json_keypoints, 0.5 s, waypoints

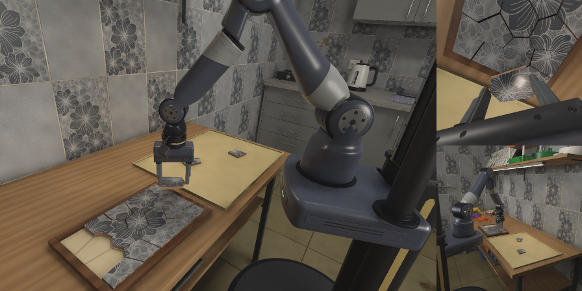R 495 58 69, 0 -1 -100, 94 34 0, 70. Base. Camera 277 659 479, 14 -90 -41, -98 -19 8
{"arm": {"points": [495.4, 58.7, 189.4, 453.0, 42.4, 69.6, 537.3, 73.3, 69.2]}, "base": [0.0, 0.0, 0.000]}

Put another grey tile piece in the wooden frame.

{"arm": {"points": [532.5, 250.6, 187.9, 504.9, 217.6, 68.2, 559.5, 281.3, 67.5]}}
